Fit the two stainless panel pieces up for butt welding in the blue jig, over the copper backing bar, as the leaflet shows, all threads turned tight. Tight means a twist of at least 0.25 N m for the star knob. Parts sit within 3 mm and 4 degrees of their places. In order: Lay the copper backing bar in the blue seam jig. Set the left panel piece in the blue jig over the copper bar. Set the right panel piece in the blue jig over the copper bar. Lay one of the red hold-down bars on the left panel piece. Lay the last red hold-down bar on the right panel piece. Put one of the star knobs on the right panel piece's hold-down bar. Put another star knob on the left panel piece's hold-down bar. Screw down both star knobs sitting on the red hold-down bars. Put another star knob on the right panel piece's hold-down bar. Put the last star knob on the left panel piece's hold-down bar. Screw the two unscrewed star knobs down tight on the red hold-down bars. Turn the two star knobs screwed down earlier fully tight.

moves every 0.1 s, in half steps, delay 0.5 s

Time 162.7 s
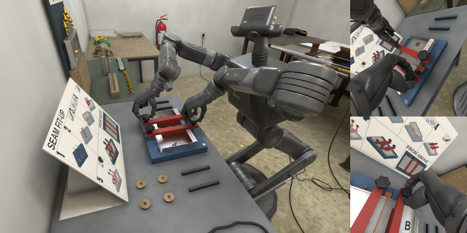C533 R472612424500600499400500500031t514523624i524568626m506569625r490541557l479541552e498555504 L524612420501600500594499465032t515477624i524431626m506430625r490458557l478459551e572542340

R503500501502582499500t500501500i500498500m500499500r500499500l501500500e529480424 L501498502501582497500t500496500i500502500m500501500e458600491
R503496501500592500500t499500500i500501500m500501500r500501498l500501499 L501498502499594498500t500499500i500499500m500499500r500501500
R503496501497576499500t499499500r500501498e508532450 L502498503501578497500t500501500i500499500m500499500
R504500502499538498500t500498500i500501500m500501500l500500499 L503498505501542497500t499502500i500499500m500498500
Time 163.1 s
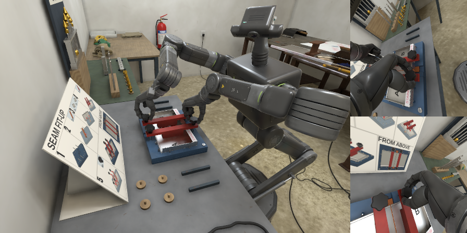C533 R472612424499600499417500555032t515523624i524569626m506570625r490542557l478541552e500556489 L524612420499600499560500420031t516477624i524431626m506431625r490457556l478459551e574554332

R502498503500488500500t500497500i500502500m500502500e499496503 L502498503500490500500t499503500i500498500m500497500
R504496502500438500500t500495500i500505500m500504500r500500501 L504496502498438501500t499505500i500495500m500495500r500500501e537454488
R502496503500412500500t500495500i499507499m500506500r500498504l501498502 L505496504500412500500t499505500i500494500m500495500r500501502l501502503
R502500503500412500500r500499504l501498505e489476564 L503498505502414499500r500501506l500502505e545406504
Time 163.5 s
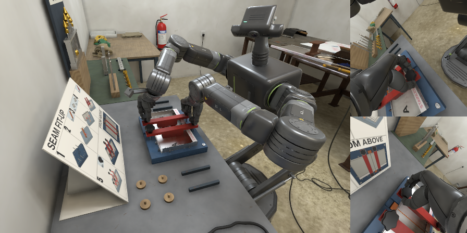C533 R472612424500600500462500592034t515522624i525571626m506571626r490543557l478541552e504556475 L523612420500600500505500400033t516478625i524429626m506429626r490458557l478459551e566570333

R499498503498420501500t501499500i499502500r500497504 L499498503502420499500r500500504
R499498503498424501500r500498504 L500496500500422500500r500500503
R501498502500424500500l500500502 L502500503500422500500r500500502l501500502
R501496502500422500500r500500502e491500568 L499498503500420500500
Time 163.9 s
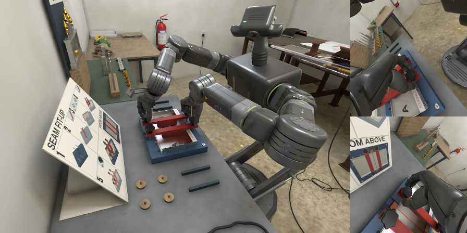C533 R473612424500600500434500575043t514517624i524575626m506575626r490542558l478541552e503553482 L524612420500600499537500407043t515482625i524424626m506425626r490458557l478459552e571564331

R502496503500418500500r500500502l500500502 L501498504500418500500r500500502l501500502
R501498504500408500500e491518582 L502496503500408500500r500500502l500500502
R499498503500402500500r500501502l501500502 L501496504500400500500
R501498504499402498500e495534580 L499498503500398500500
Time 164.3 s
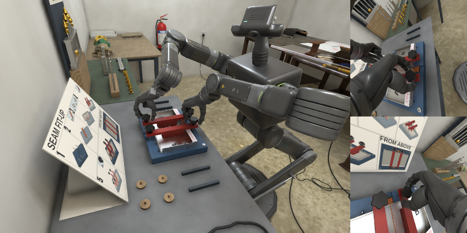C533 R472613424500600500404500526046t515516624i524577626m506578626r490539563l479539557e501551496 L524613420500600500581500442046t515484625i524422626m506423626r490459562l478461556e575547335

R501498502499402498500 L501498502500400500500r500501501
R501498502498406501500 L501498502500404500500
R500498500498412501500 L501498502499410498500r500501501e462476589
R500498500500414500500 L503498501499414498500
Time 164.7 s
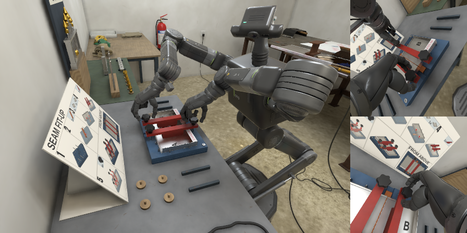C533 R472612424500600501408500462046t515516624i523577626m506578626r490539565l478539559e499554513 L524612420500600500600500503046t515484625i524422626m506423626r490459565l478461559e567537348

R502498499500412500500e483578492 L504498499500412500500
R502498499500410500500t500501500i500498500m500498500e479598468 L504498499500410500500t500498500i499503500m500502500
R502500499500404500500t500505500i500494500m500494500 L502500499500404500500t500494500i499507500m500506500
R502500499500396500500 L502500499500398500500
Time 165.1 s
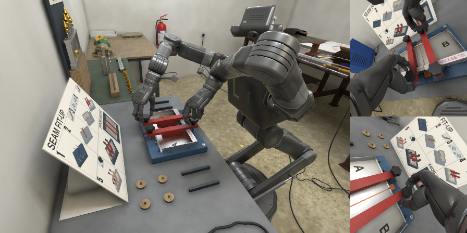C533 R472612425500600500452500412046t515516624i523577626m506578626r490540566l479539559e498562523 L523612420500600500575500566046t515484625i524422626m506423626r490460566l478461559e557530368

R503498498500420500500t500505500i500494500m500494500 L502498499500422500500t500495500i500506500m500506500
R505498497498462501500t500504500i500496500m500495500 L502498499500464500500t500495499i500503499m500501499
R504496499501518502500t500504500 L504498499500520500500t500497499i500504499m500503499
R502498503501568502500i500497499m500498499 L506498501500570500500t500492498i500506498m500505498r500500498l501500498
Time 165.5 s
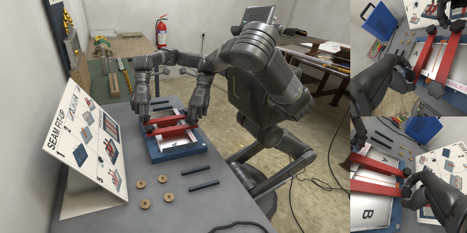C533 R472612425500600500515500401043t515517624i523575626m506576626r490540566l479539559e494578518 L523612420500600500518500598042t515482625i524425626m506425626r490460566l478461559e552529380

R502498503501594502500t501511498i499493498m500495498r500500498l500500498 L503496501500594500500t501487497i499509498m500508498r500500497e522490464
R503496501500598500500t503516496i499490497m499491496r500500497 L501496502500598500500t500486497i499509498l501500497
R502496499498594501500t503513497i499491498m499491497l501500497 L501496502500594500500t500485497i499510498m500507498r500500497
R502496499498592501500t503511497i499492498m500492497r500500497e509454518 L503496501501592502500t500486497i499509498r500500497l501500498
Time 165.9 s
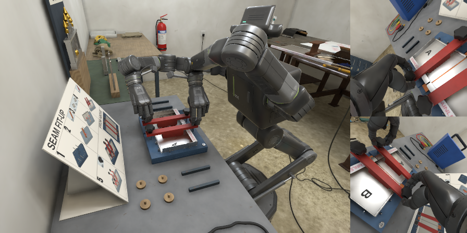C533 R472613424500600500543500410033t515521624i524570626m506569626r490540566l479539559e494581511 L523613420500600500490500599033t515477624i524430626m506429625r490460566l478461559e550530383

R503496501498594501500t503510498m500493498r500500497l501501497e506460501 L503496501501592502500t501487497r500500497l500500498
R503496501500594500500m500494498r500500497 L503498501500592500500t501488497i499507498m500506498r500500497l500500498
R503496501500600500500r500500497l500500498 L503498501500598500500t501490497m500505498l500500498e544536400
R503496501501602502500t502509498r500500497l500500498 L502496499500600500500t501492498i499506498m500504498r500499497l500499498
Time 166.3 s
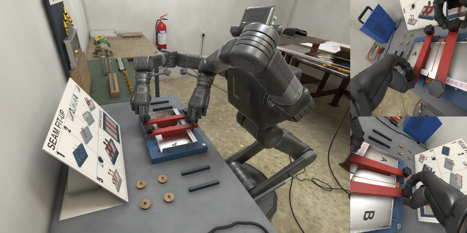C533 R472613424500600501478501402031t514524624i524569625m506569625r490540564l479539557e495576523 L523613420501600500555500584030t515476624i524431625m506430625r490460563l479461556e554529374

R503496501501604502500 L503496501500602500500i499505499m500504499e557552401
R503496501501602502500 L503496501500602500500t501489498i499506499l500499499e560548416
R503496501501594502500t502510498i499493498r500501498l500501498 L503496501501594502500t501486497i499507498m500505498r500499499l500499499
R503496501501586502500e507488419 L501498502501584502500i499508498m500506498e533544452
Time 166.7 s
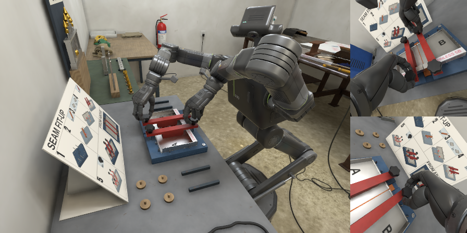C533 R472613424501600500421501439031t515524624i524569625m506569625r490540560l479540554e496568519 L523613420500600500596500529030t515476624i524432625m506430625r490460559l479461554e562534356

R503496501500580500500t502512497e514478422 L501496502501578502500i499509498m500507498r499499499l500499499
R503496501502578499500r499501499l500501499e522464424 L499496503500578500500r499499499e498562471
R503496501502576499500e528456425 L499498503500578500500e478590469
R503496501503580501500t501508499i499495499m500496499r500501500e535456425 L501498502500580500500t500491498i499505499m500504499e465608480
